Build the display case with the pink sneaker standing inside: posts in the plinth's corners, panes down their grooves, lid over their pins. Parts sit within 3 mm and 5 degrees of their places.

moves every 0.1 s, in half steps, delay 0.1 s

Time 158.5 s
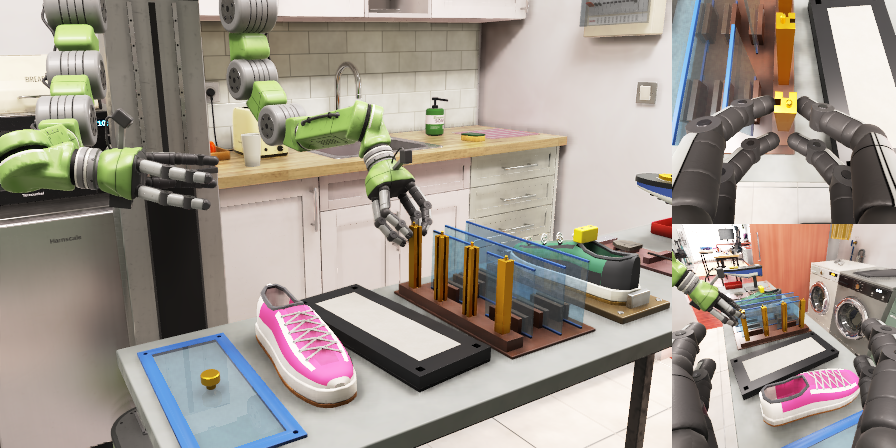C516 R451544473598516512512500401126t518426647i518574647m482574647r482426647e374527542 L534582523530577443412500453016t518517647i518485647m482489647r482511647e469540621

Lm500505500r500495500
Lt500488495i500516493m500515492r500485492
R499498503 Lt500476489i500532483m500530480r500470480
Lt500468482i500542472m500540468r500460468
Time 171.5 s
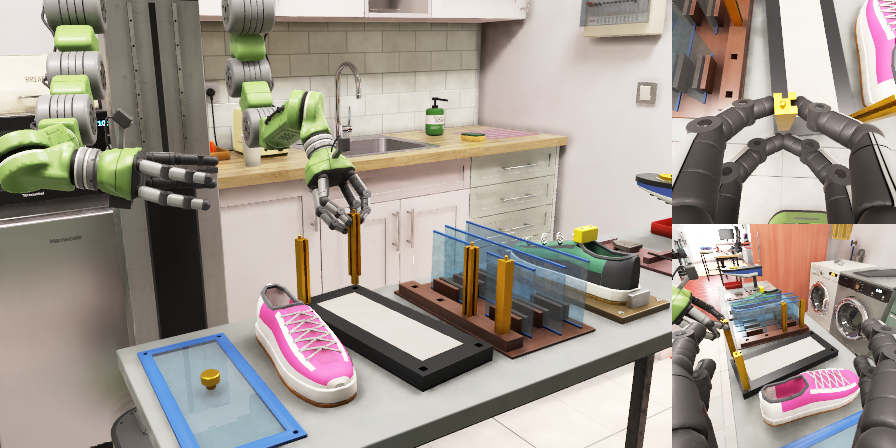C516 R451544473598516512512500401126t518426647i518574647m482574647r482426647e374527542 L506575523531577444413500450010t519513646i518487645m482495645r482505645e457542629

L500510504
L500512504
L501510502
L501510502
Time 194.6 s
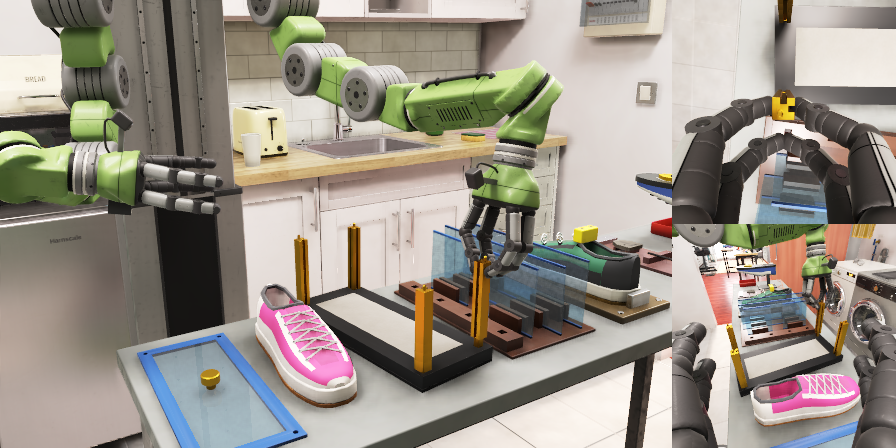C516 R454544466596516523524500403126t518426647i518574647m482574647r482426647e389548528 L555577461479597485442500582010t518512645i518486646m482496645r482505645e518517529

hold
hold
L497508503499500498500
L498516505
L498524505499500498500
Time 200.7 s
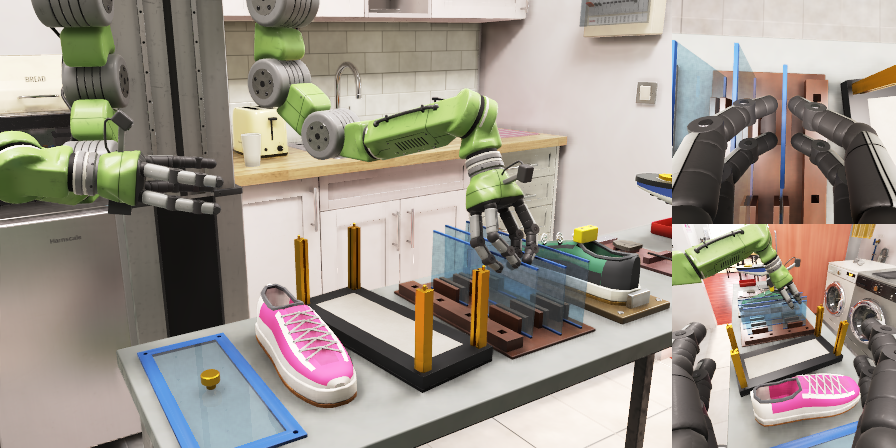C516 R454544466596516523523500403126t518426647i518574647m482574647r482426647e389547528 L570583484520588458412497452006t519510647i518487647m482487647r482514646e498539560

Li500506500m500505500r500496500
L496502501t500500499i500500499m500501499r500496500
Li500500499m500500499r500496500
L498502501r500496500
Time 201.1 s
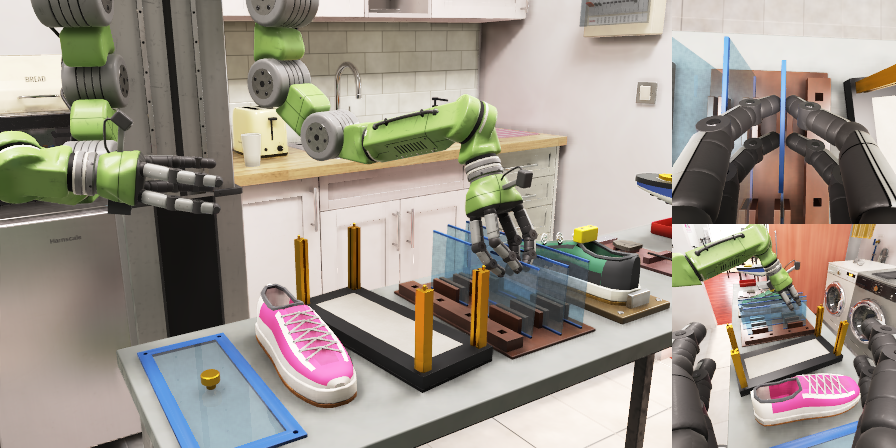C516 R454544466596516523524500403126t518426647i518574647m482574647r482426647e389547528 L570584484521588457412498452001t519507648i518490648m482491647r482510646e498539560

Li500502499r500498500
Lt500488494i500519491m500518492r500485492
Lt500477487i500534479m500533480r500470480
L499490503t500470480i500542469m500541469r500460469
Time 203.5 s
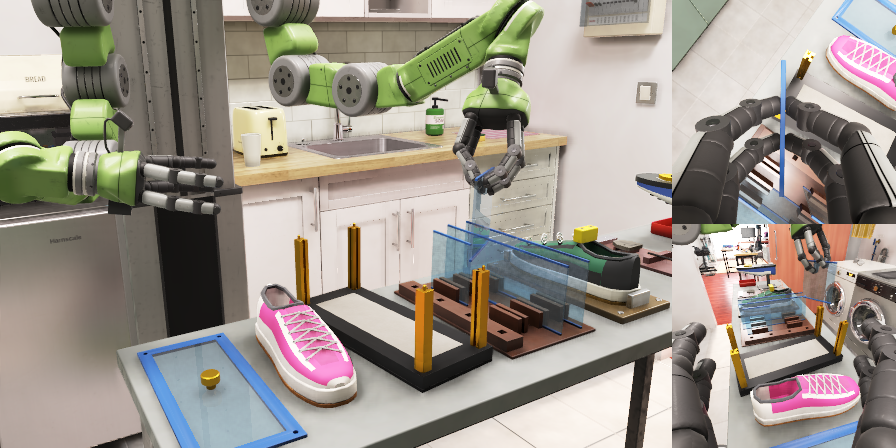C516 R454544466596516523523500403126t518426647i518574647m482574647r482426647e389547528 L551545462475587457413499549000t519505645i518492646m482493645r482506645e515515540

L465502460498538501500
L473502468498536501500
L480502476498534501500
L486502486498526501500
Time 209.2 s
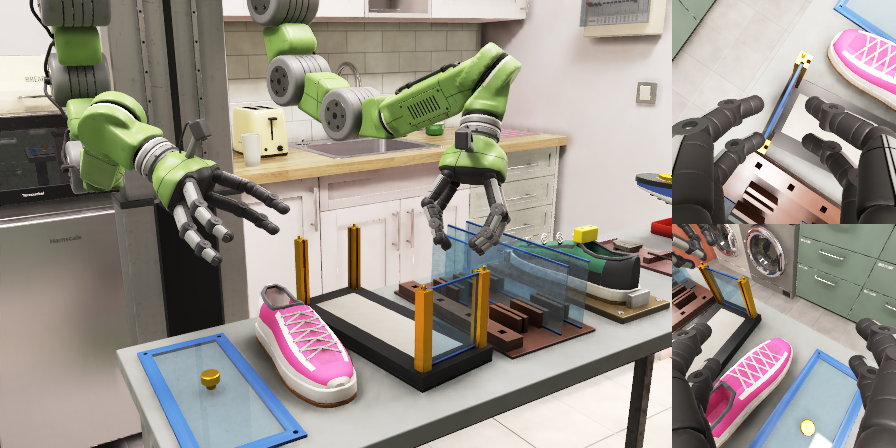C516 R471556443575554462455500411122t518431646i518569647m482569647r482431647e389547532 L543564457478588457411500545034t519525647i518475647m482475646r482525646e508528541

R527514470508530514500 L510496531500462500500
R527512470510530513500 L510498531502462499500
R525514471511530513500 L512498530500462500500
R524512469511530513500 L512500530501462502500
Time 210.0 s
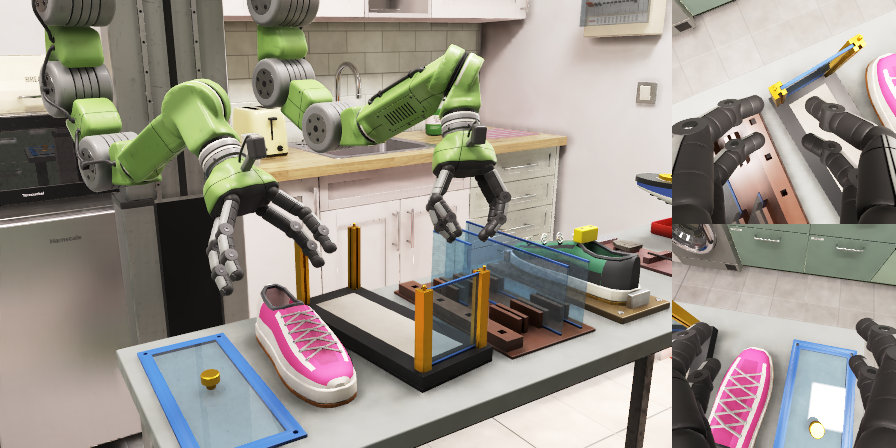C516 R482563429543572446422500438122t518431646i518569647m482569647r482431647e404543516 L549565469503588452400498491034t519525647i518475647m482475646r482525646e498535553

R521510472512526508500 L511506528501462502500
R515508479508520505500 L508506527501464502500
R510504487506514504500 L508504527500466500500
R502502495 L505502519500474500500
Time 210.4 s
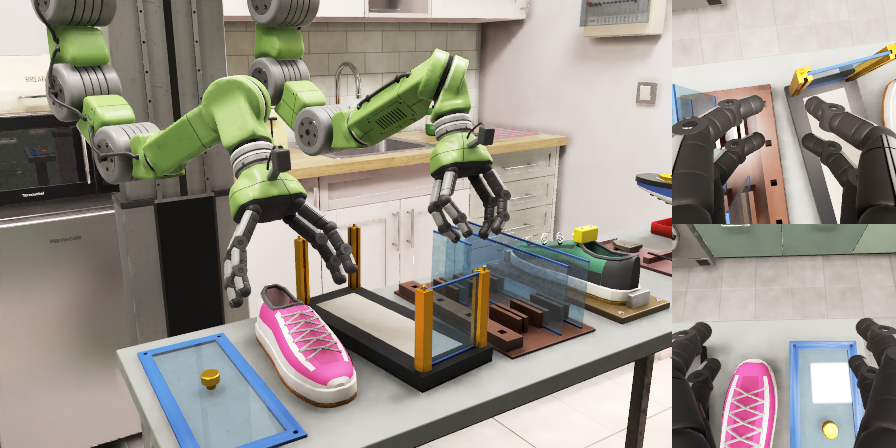C516 R486566423529579445411500453122t518431646i518569647m482569647r482431647e414538508 L553566475515588455407497464034t519525647i518475647m482475646r482525646e494536557

R500498500502502499500 L501500515502484499500
L498498507502492499500
hold
hold
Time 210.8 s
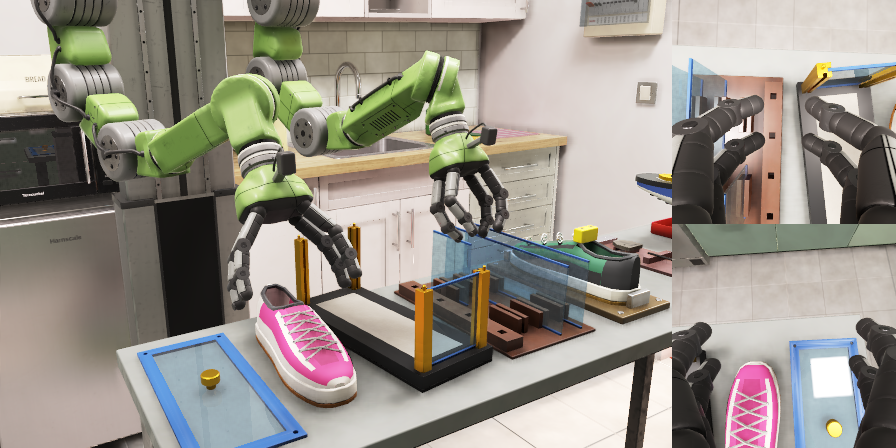C516 R487566423526580446410500456122t518431646i518569647m482569647r482431647e415537507 L554566478521588458413498452034t519525647i518475647m482475646r482525646e493537559

hold
B497502500
B487507500
B473513499
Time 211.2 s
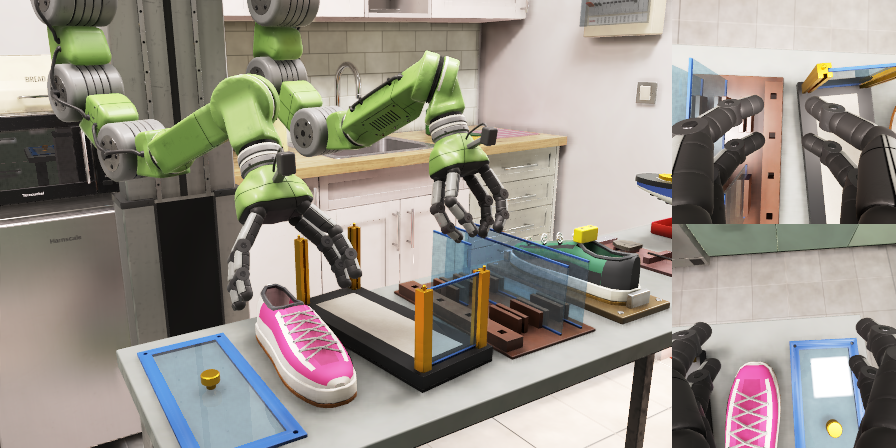C516 R487566423526580446410500456122t518431646i518569647m482569647r482431647e415537507 L554567478521588458413498451034t519525647i518475647m482475646r482525646e493537559

B460519499
B451524498
B447527498
B448526498
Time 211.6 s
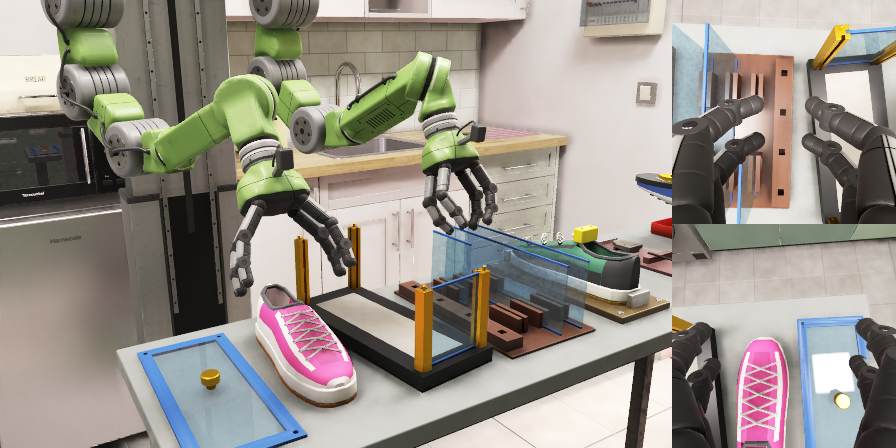C516 R485567438526580446410500456122t518431646i518569647m482569647r482431647e414537524 L553567493521589458412498452034t519525647i518475647m482475646r482525646e491537576

B454523499
B464518499
B477511500
hold
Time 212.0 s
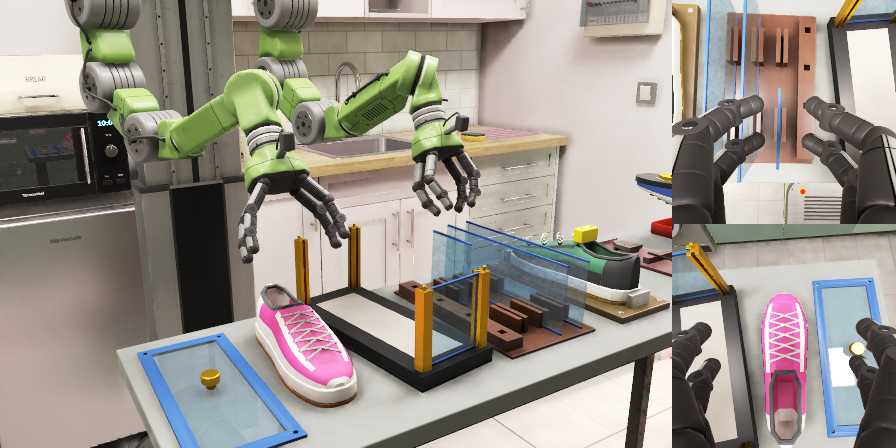C516 R484565463526580445410500457122t518431646i518569647m482569647r482431647e414537546 L552566517521588457412497452034t519525647i518475647m482475646r482525646e492537597

hold
L499502492500500500500
hold
hold
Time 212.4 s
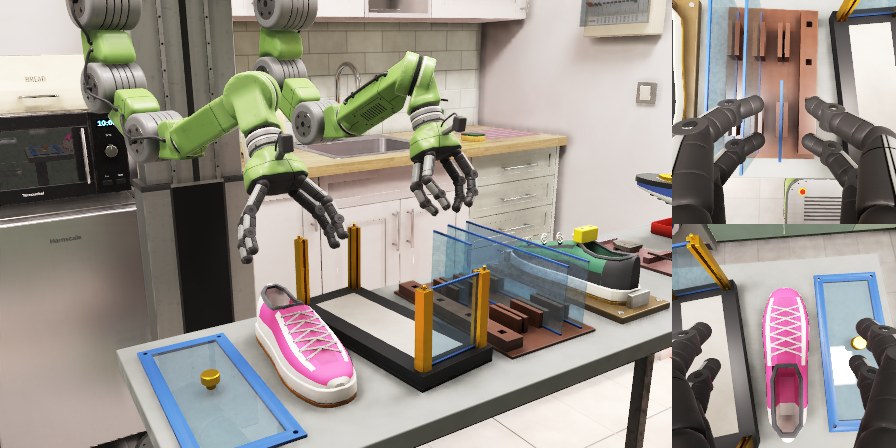C516 R484567463526580446410500457122t518431646i518569647m482569647r482431647e413537548 L551567517521588458412498452034t519525647i518475647m482475646r482525646e491537599

hold
R497494510 L497496510
hold
hold
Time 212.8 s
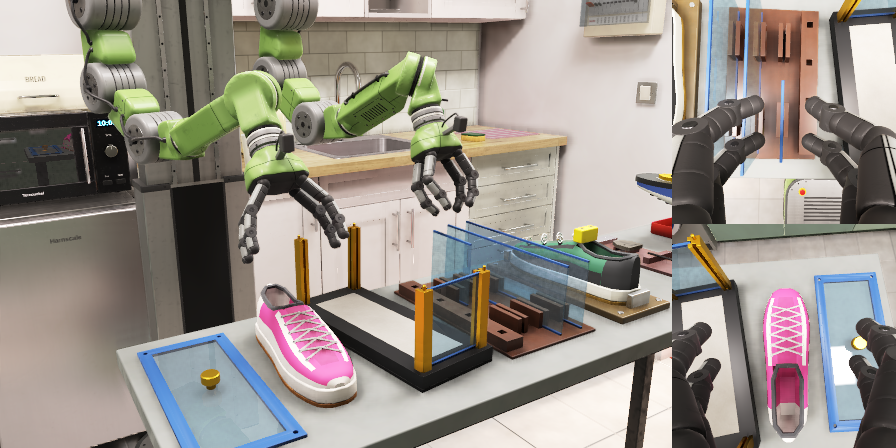C516 R484566464526580446410500457122t518431646i518569647m482569647r482431647e413537548 L552566519521588457412497452034t519525647i518475647m482475646r482525646e491537600

hold
R497502499t500501501
R497516503t500506500i500496500m500496500r500504500
R495532504
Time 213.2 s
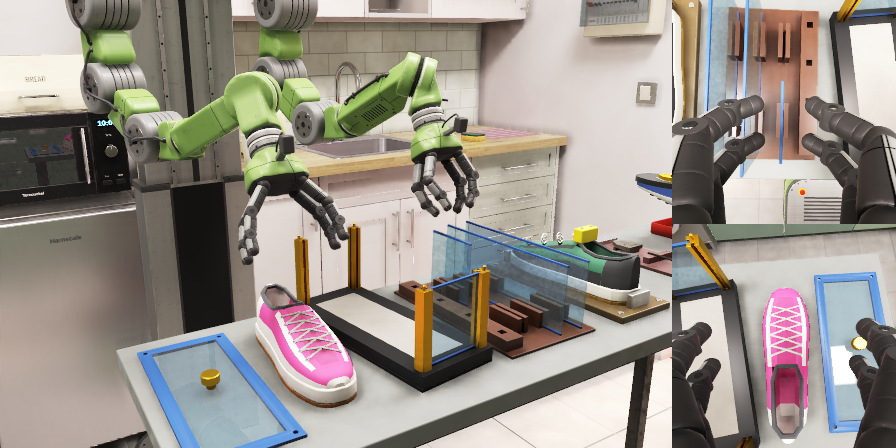C516 R484567463526580446410500457122t518431647i518569647m482569647r482431647e413537548 L552567518521588458412497452034t519525647i518475647m482475646r482525646e491537600

R495552504i500496500m500496500r500504500
R496566501t500502500i500496500m500496500r500504500
R496572500i500496500m500496500r500504500
R496572500t500502500i500496499m500496499r500504499
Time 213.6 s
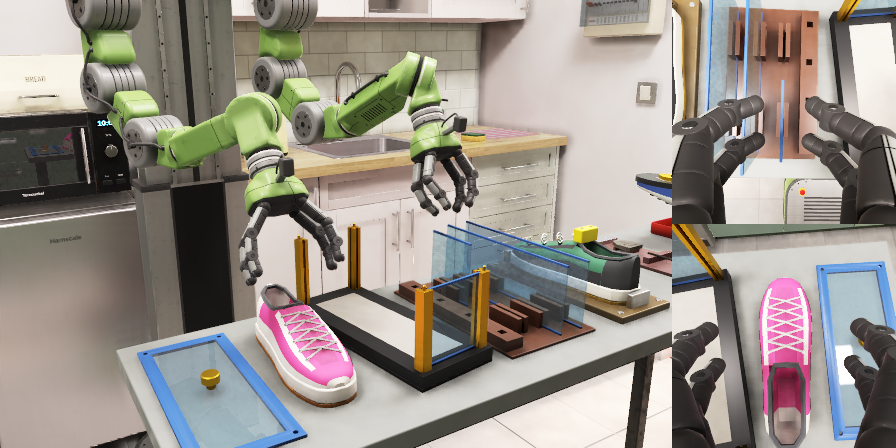C516 R484577463526580446410500457110t518437646i518564647m482564647r482436647e412539549 L552566518521588457412497452034t519525647i518475647m482475646r482525646e491537600

R496568500t500502500i500496500m500496500r500504500
R496564501t500503500i500496500m500496500r500504500
R496552501t500503500i500495500m500495500r500505500
R497542503t500503500i500495500m500495500r500505500
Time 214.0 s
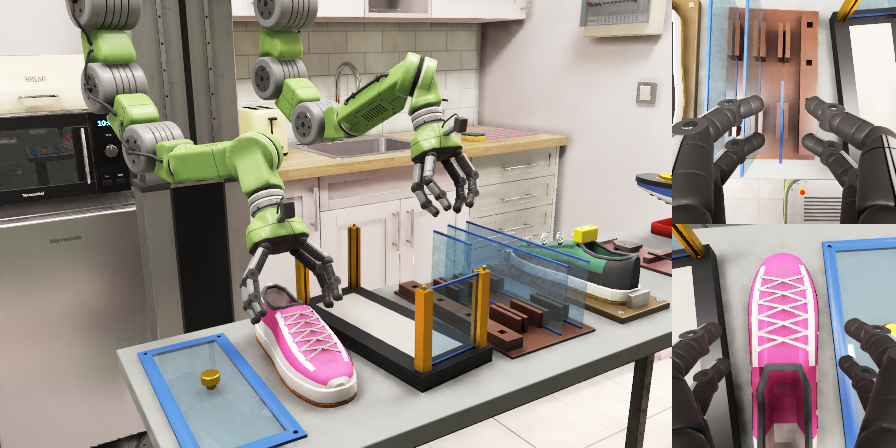C516 R483592463526580446410500457102t518440647i518559647m482559647r482441647e411542550 L552567518521588458412497452034t519525647i518475647m482475646r482525646e491537600

R496536501t500503500i500495500m500495500r500505500
R499532503t500503500i500495500m500495500r500505500
R498522501t500503500i500495500m500495500r500505500
R498512501t500504500i500495500m500495500r500505500
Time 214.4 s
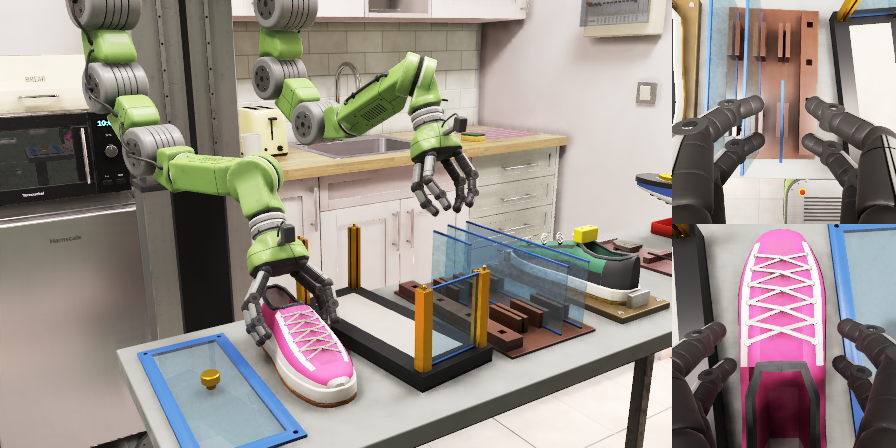C516 R483600463526580446410500457092t518444647i518553647m482553647r482447647e411544550 L552567518521588458412497452034t519525647i518475647m482475646r482525646e491537600

Rt500504500i500495500m500495500r500505500
Rt500504500i500495500m500495500r500501500
Rt500504500i500495500m500499500r500499500
Rt500504500i500495500m500501500
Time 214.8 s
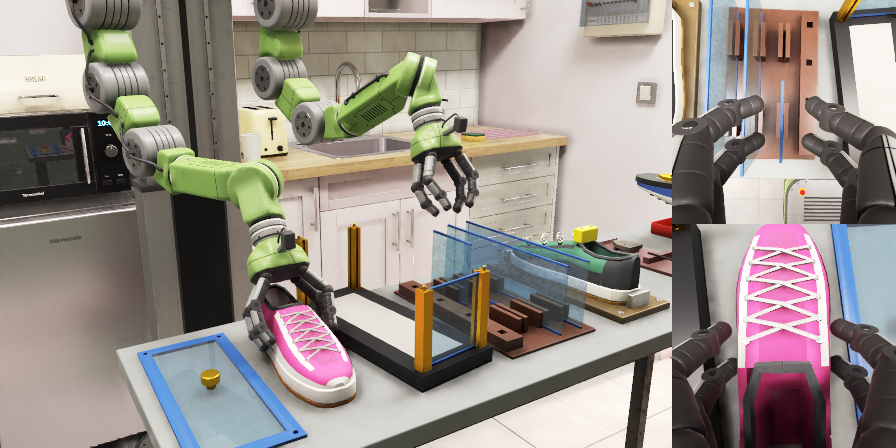C516 R483602463526580446410500457082t518449647i518547647m482549647r482451646e411544550 L552567518521588458412497452034t519525647i518475647m482475646r482525646e491537600

Rt500504500i500495500m500501500
Rt500504500i500499500
Rt500503500
Rt500503500
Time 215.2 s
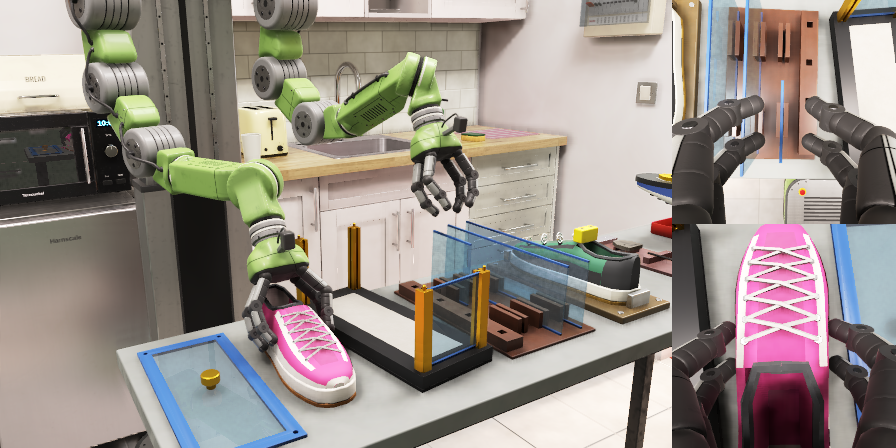C516 R483602463526580446410500457073t518454647i518544647m482549647r482450646e411544550 L552567518521588458412497452034t519525647i518475647m482475646r482525646e491537600

Ri500492499m500492500r500508500
Rt500511499i500479497m500480498r500521499
Rt500519498i500468494m500469496r500532496
Rt500521497i500468493m500469495r500533495
hold
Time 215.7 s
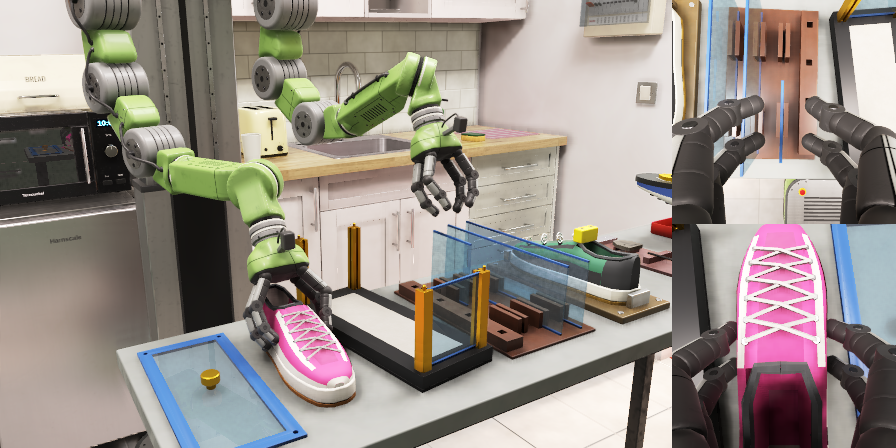C516 R483602463526580446410500457066t518457647i518539646m482543646r482454647e411544550 L552567518521588458412497452034t519525647i518475647m482475646r482525646e491537600

hold
Ri500473494
Rm500476495
hold
R499496503
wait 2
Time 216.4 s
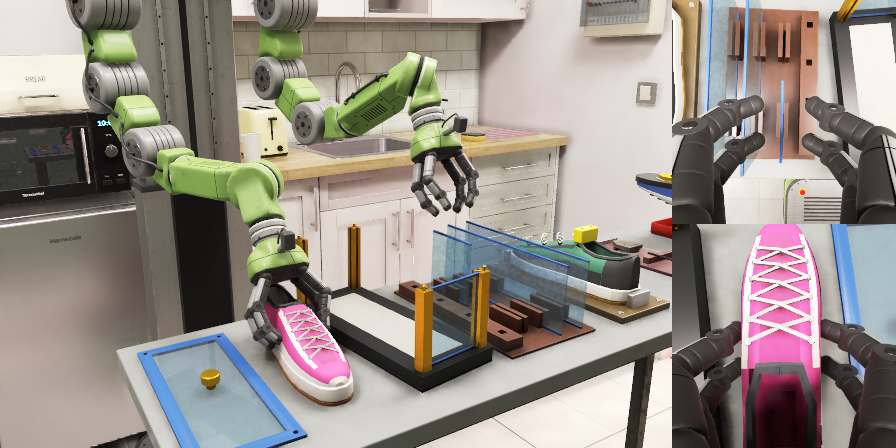C516 R483602463526580446410500457058t519461646i518535646m482539646r482457647e411544550 L552567518521588458412497452034t519525647i518475647m482475646r482525646e491537600

hold
R498488501
R498476501
R498452501
R500430500500498500500
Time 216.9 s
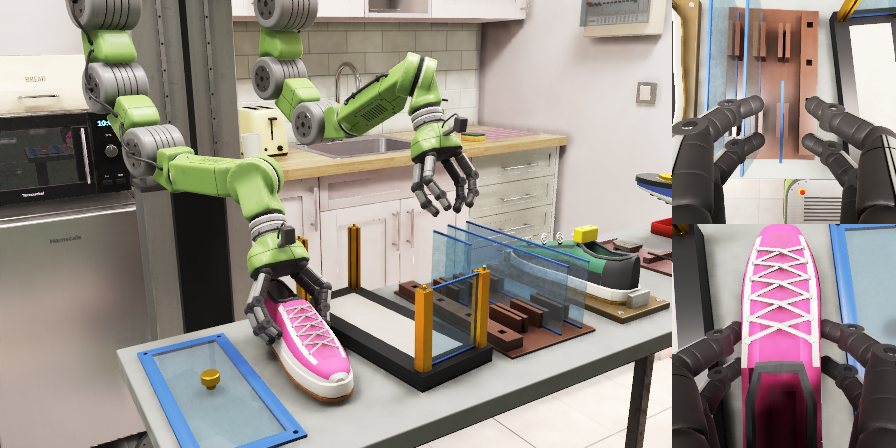C516 R483599463526580446410500457058t518461646i518535646m482539646r482457647e411544550 L552567518521588458412497452034t519525647i518475647m482475646r482525646e491537600

R501410502500496500500
R501398504500494500500
R503390503500492500500
R504390505500490500500
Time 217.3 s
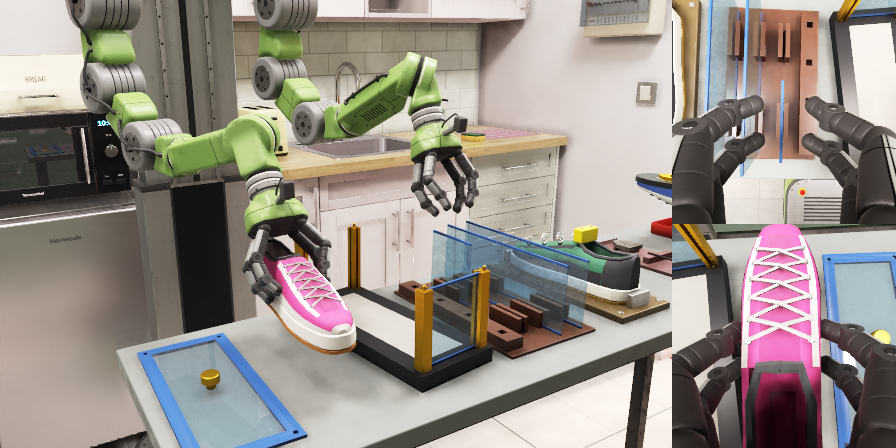C516 R484580464528580447411500454058t518461646i518535646m482539646r482457647e411541550 L552567518521588458412497452034t519525647i518475647m482475646r482525646e491537600

R514398509500490500500
R527416520500492500500
R550442534500492500500
R569468546500492500500
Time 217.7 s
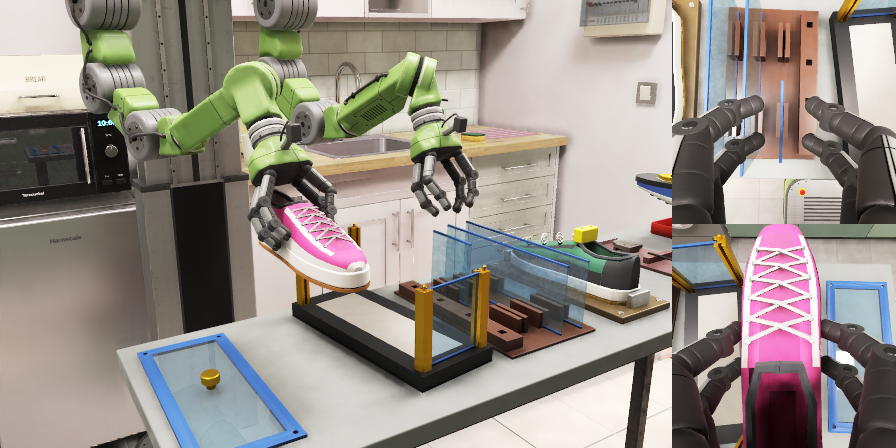C516 R488561466531580449415500448058t519461646i518535646m482539646r482457647e413535548 L552567518521588458412497452034t519525647i518475647m482475646r482525646e491537600

R584488556500492500500
R589498558499492498500
R578512553499492498500
R562530545499494498500
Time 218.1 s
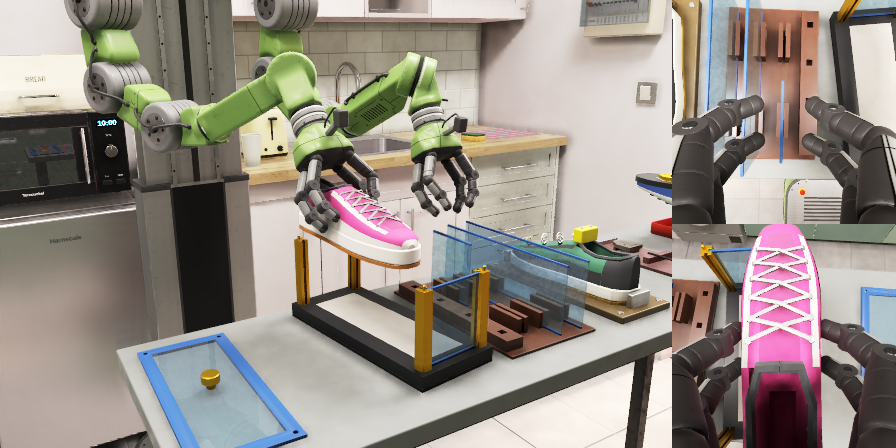C516 R506559477534580451418500443058t519461646i518535646m482539646r482457647e422532549 L552567518521588458412497452034t519525647i518475647m482475646r482525646e491537600

R539556528500496500500
R519576516
R507586508
R502584506
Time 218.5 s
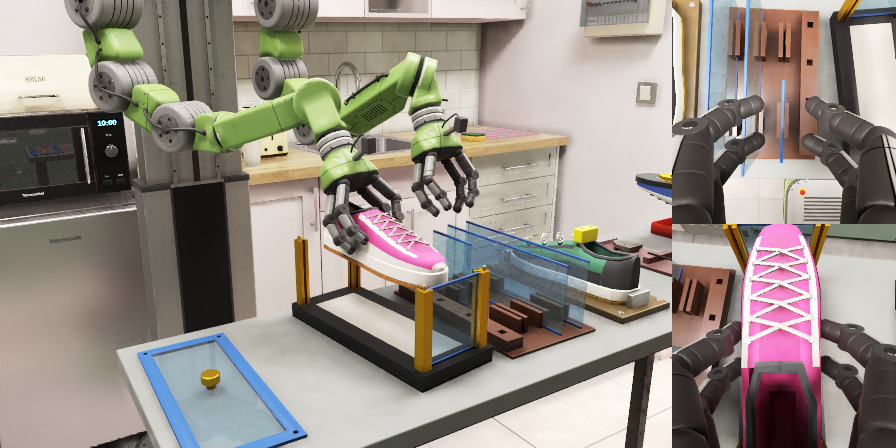C516 R515572482535580451419499441058t519461646i518535646m482539646r482457647e426532550 L552567518521588458412497452034t519525647i518475647m482475646r482525646e491537600

R500564504
R497542503
R496518501
hold
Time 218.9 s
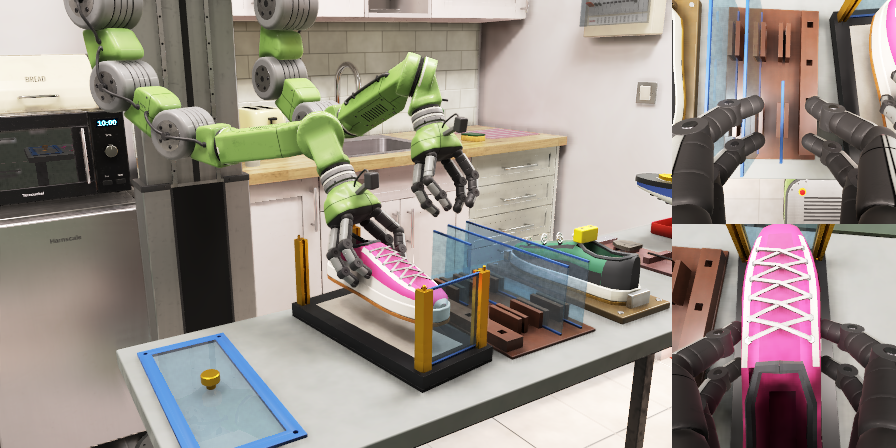C516 R515585483535580451419500441058t518461646i518535646m482539646r482457647e426535551 L552567518521588458412497452034t519525647i518475647m482475646r482525646e491537600

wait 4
R496498501
hold
R496498501
hold
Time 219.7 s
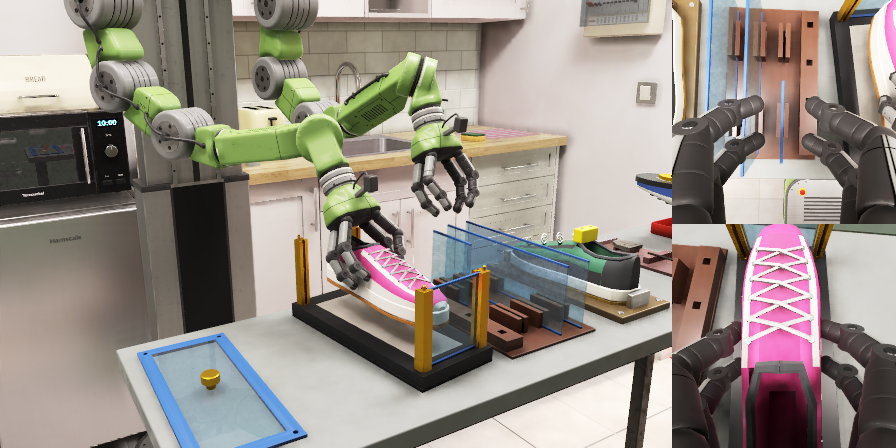C516 R515585483535580451419500441058t518461646i518535646m482539646r482457647e426536551 L552567518521588458412497452034t519525647i518475647m482475646r482525646e491537600

hold
R498516501499500498500
R498532501
R496544501497498497500
R497540503
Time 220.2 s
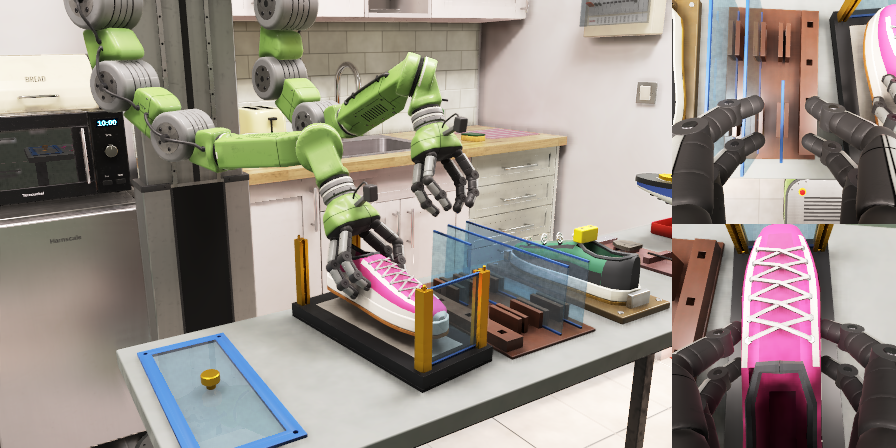C516 R515590483535580451419500441058t518461646i518535646m482539646r482457647e426536551 L552567518521588458412497452034t519525647i518475647m482475646r482525646e491537600

R497530503
R498514501
hold
hold
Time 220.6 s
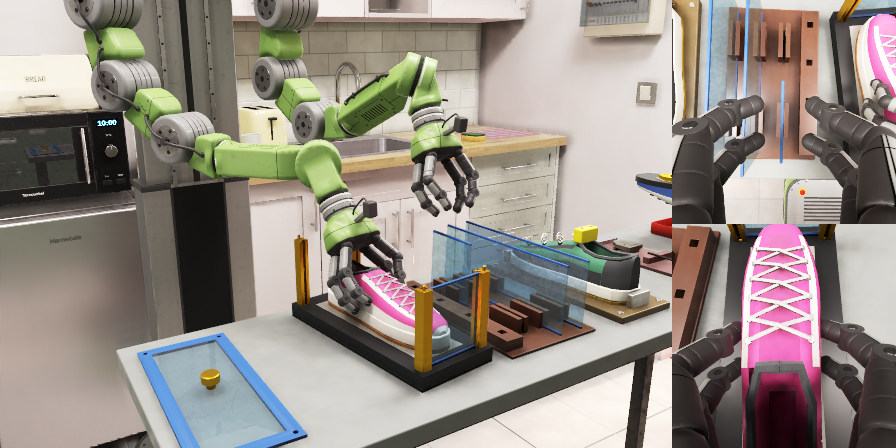C516 R515596483537579451419500441058t519461646i518535646m482539646r482457647e425538551 L552567518521588458412497452034t519525647i518475647m482475646r482525646e491537600

R496500501
hold
Rt500512499i500482497m500483498r500521497 L498500501t500497500i500503500m500502500r500498500
Rt500504500i500494500m500494500r500507500 L498510501t500495500i500505500m500504500r500496500
R496498501t500499500i500501500m500501500r500499500 L498520501t500495500i500505500m500504500r500496500
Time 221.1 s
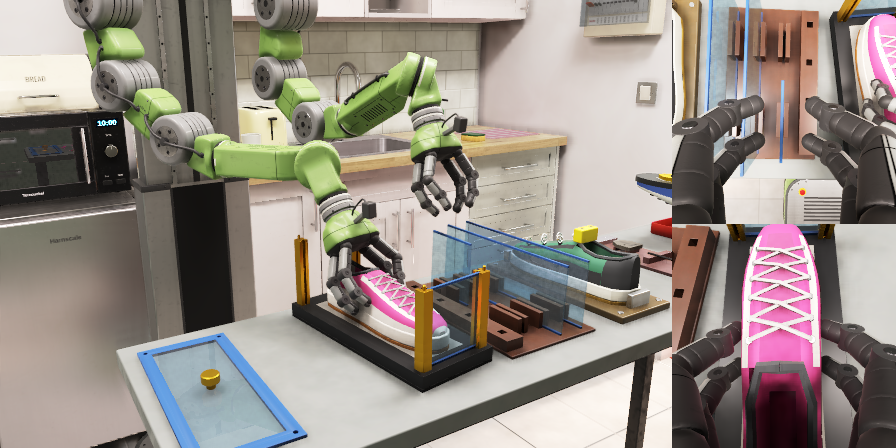C516 R515596483537579451419501441058t519461646i518535646m482539646r482457647e425538551 L552567518521588458412497452033t519524647i518476647m482475646r482525646e491537600

Rt500499500r500499500 L496532501t500495500i500505500m500504500r500496500
Rt500499500i500501500m500501500r500499500 L496540501t500495500i500505500m500504500r500496500
R498498501t500498500i500501500m500501500r500499500 L496544501t500495500i500505500m500504500r500496500
R498492501t500495500i500506500m500504500r500496500 L496544500t500495500i500505500m500504500r500496500
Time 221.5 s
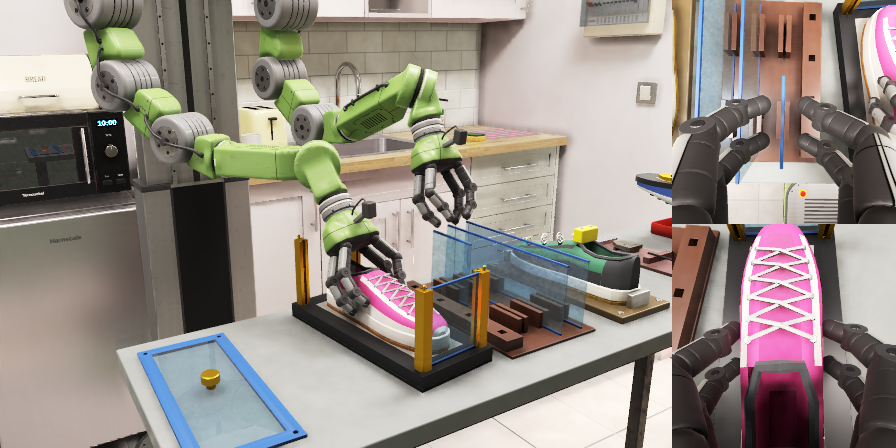C516 R515596483537579451420500441064t519458647i518538646m482542647r482454647e425538552 L552573518520588458412497452020t519517647i518482647m482480646r482520646e490539601

R498470501t500489500i500515500m500511500r500489500 L498542501t500495500i500505500m500504500r500496500
R497446499t500485500i500519500m500516500r500484500e496498501 L498538501t500495500i500505500m500504500r500496500
R498426501t500484500i500519500m500517500r500483500e497496499 L497528503t500495500i500506500m500504500r500496500
R496420501t500486500i500517500m500516500r500484500 L496516501t500495500i500506500m500504500r500496500
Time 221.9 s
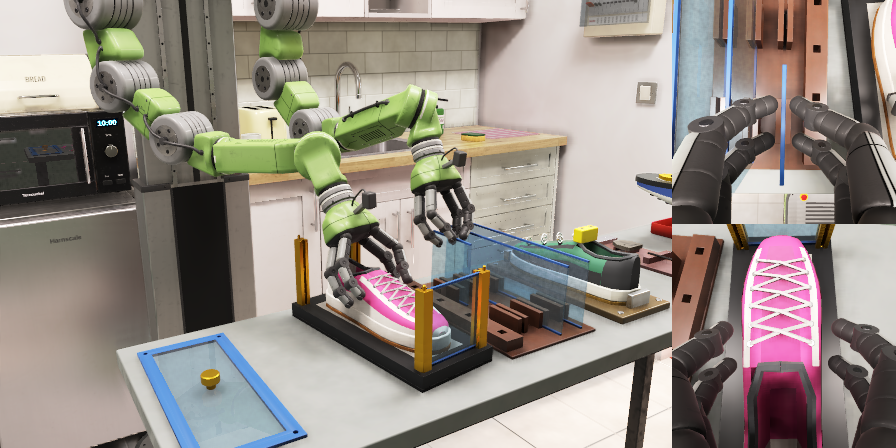C516 R515590483537579451420500441089t519447647i518552647m482552647r482444647e425538552 L552583518520588458412497452007t519511647i518488647m482485646r482515646e489542602

R498426501t500487501i500516500m500516500r500488500 Lt500495500i500506500m500504500r500496500
R498444501 Lt499500500i500501499m500505500r500496500
R498470501500500500500t500493500r500498500 Lm500505500r500495500
R498488501t500497499i500501500 Lm500505500r500495500
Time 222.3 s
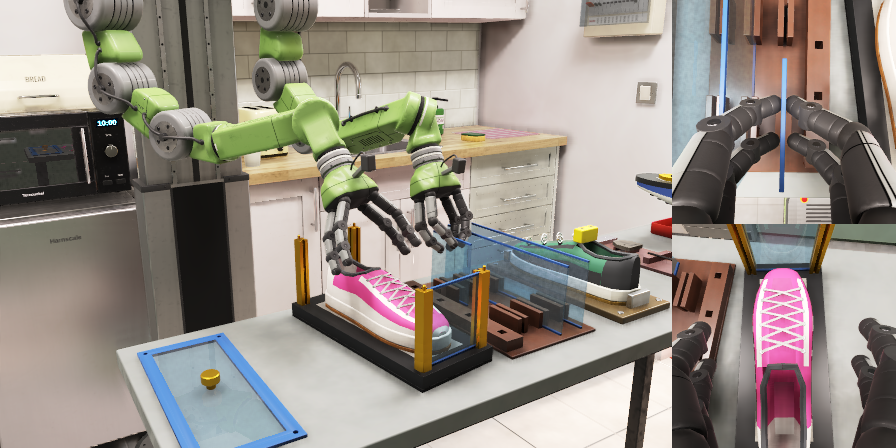C516 R515576483537579451420500441126t519429648i518573647m482573647r482426647e425536551 L552585518521588457412497452001t519508647i518491648m482489646r482511646e489542602

Lm500501500r500495500
Lt500492497i500510496m500509496r500491496
R496498500 Lt501481490i500527485m500526485r500475485
R489496498497496497500 L498492501t501472482i500539473m500539472r500463472
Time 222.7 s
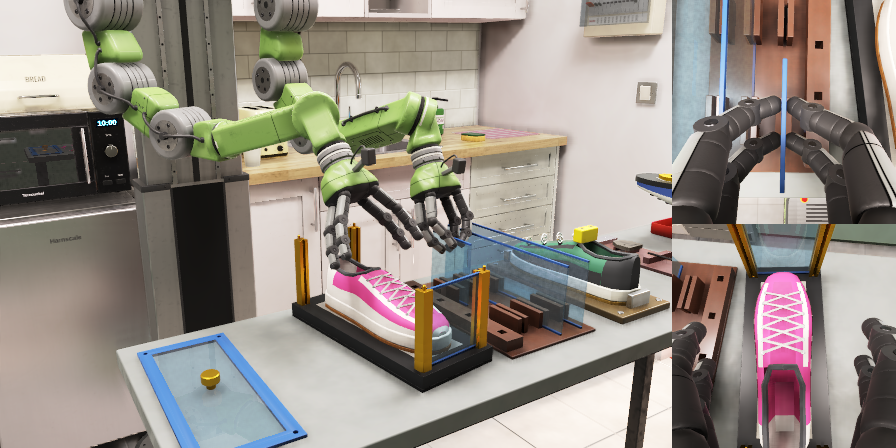C516 R515575483537579451420500441126t519426647i518574647m482574647r482426647e425535551 L552585518520588458412497452001t518508647i518491646m482491647r482508647e489542602

R478490498496490495500 L498480501t500470480i500541469m500541468r500461469
R460484496493482492500 L496464501500502500500t500471481m500540470
R445476491487476488500 L492452501500506500500m500540470r500462471
R434474489485472484500 L485438499499514498500
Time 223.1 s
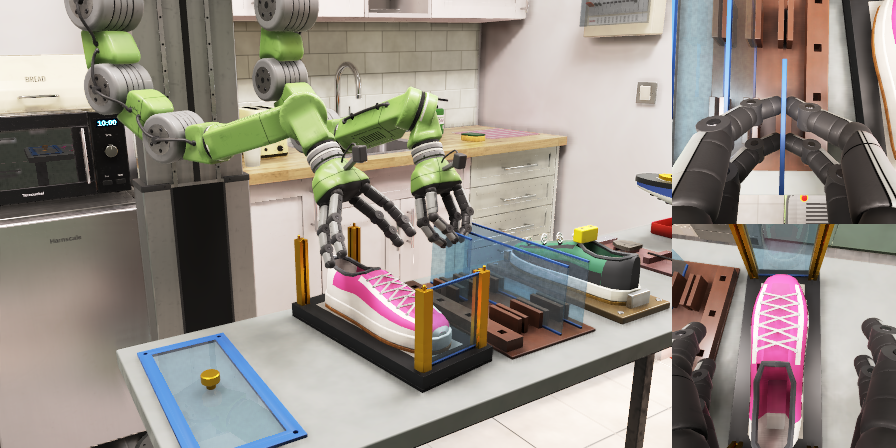C516 R511573482543576451424501435126t519426647i518574647m482574647r482426647e419538553 L552582518520588458412497453000t518506646i518493646m482493646r482506645e489542602

R431470488485470484500 L477434500499524498500
R431470488485470484500 L471430498500532500500
R433470487486470482500 L469430497500536500500
R433472487488470481500 L466428496500540500500
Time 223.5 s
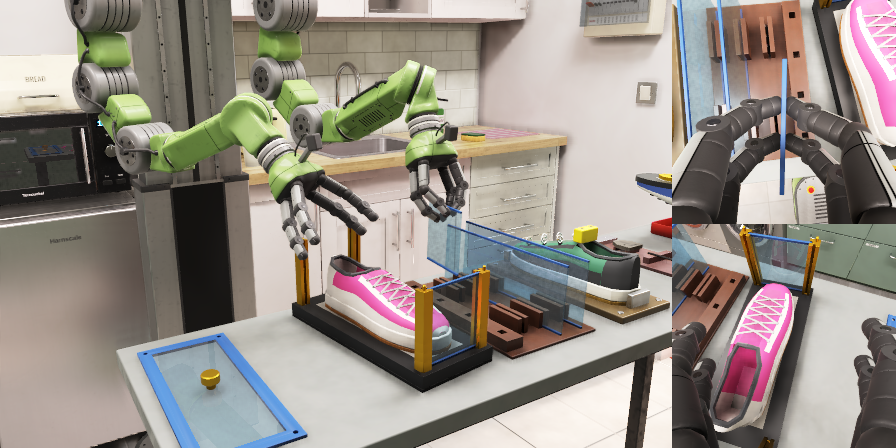C516 R498567480561565454439501420126t519426647i518574647m482574647r482426647e404544558 L548568518514588455406498467000t518506646i518493646m482493646r482506645e490538601

R432472485488470481500 L466430496500540500500
R432472485488468481500 L466430496498540501500
R433472487490468480500 L464432497498540501500
R433470487492468479500 L458442497500540500500
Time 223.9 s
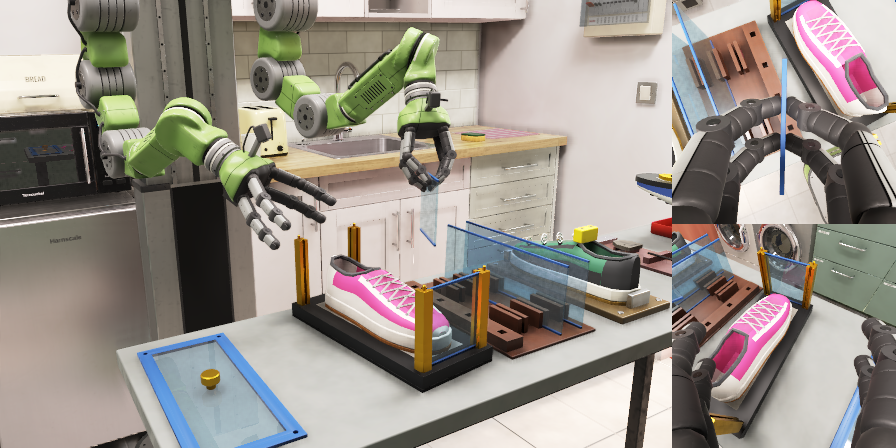C516 R484561477578552465459500409126t519426647i518574647m482574647r482426647e394546562 L540554517501588452400499495000t518506646i518493646m482493646r482506645e493532599

R435470487494468479500 L448456494500540500500
R437470486496468478500 L437476492498540501500
R435472487496468478500 L428492491498540501500
R435470487498468477500e495494472 L424498491498540501500e487502494
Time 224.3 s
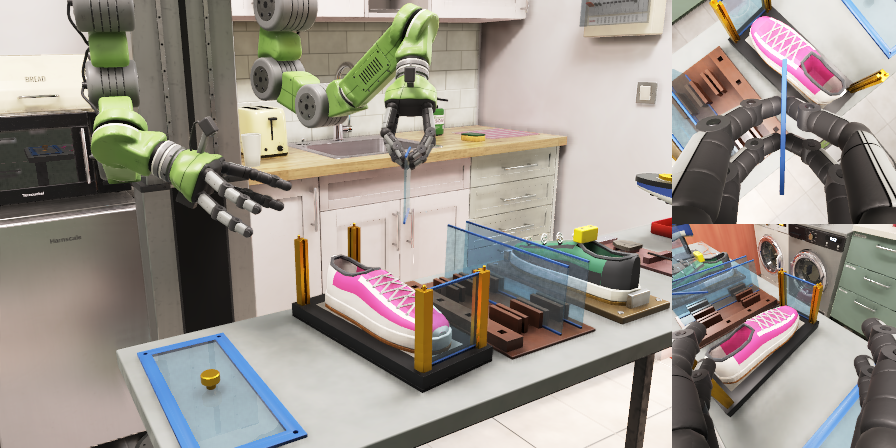C516 R471554475591538482480500402126t519426647i518574647m482574647r482426647e391546558 L530545515488587453403499523000t518506646i518493646m482493646r482506645e493527597

R437470486498468479500 L424500491500540500500
R439472487501468480500 L424502493500538500500
R444474487502472482500 L426502492498538501500
R458482492501478487500 L432502492498540501500
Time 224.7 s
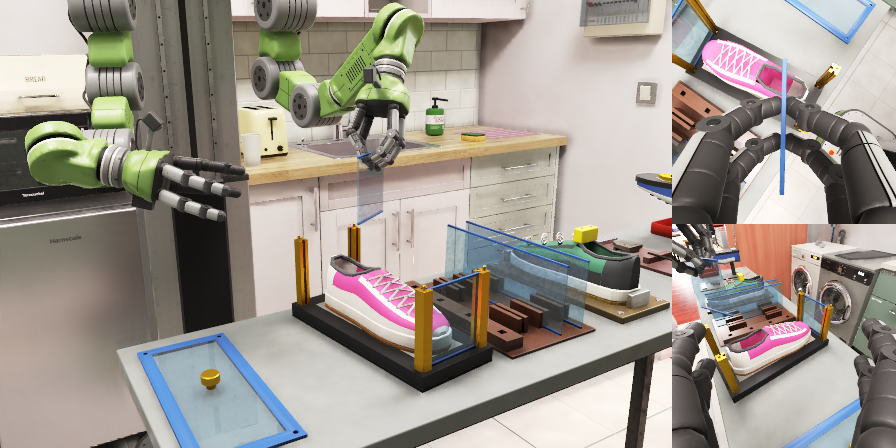C516 R458548473597523502502500400126t519426647i518574647m482574647r482426647e389544547 L513545514476587457413500550000t518506646i518493646m482493646r482506645e490527596

R475488497501486491500 L440502493498540501500
R489492500500492496500 L452502497498538501500
L465502498499534503500
L478502500499526503500
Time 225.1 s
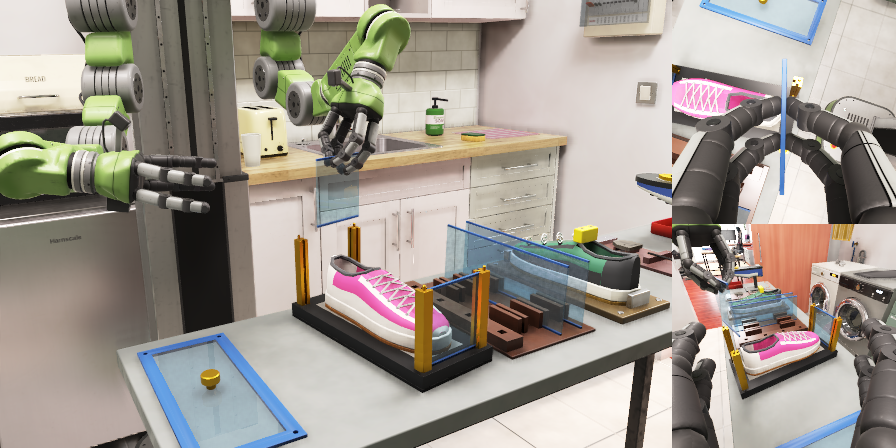C516 R451545471598515513513499401126t519426647i518574647m482574647r482426647e388542540 L500546512465587465431501572000t518506646i518493646m482493646r482506645e488526594

L489502500500518500500
L494500500
hold
hold
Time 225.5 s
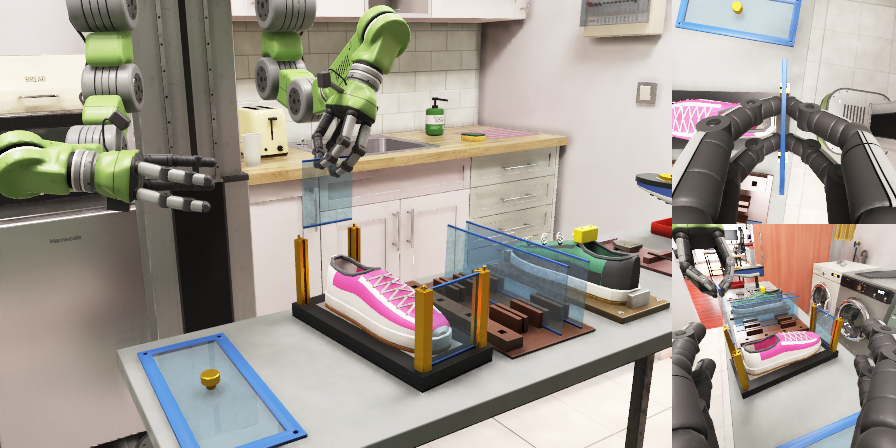C516 R451545471598515513514499401126t519426647i518574647m482574647r482426647e388541540 L497546512460587470442501581000t518506646i518493646m482493646r482506645e489524592

hold
L501498504i500541468r500462472
hold
R501500504 L501498504
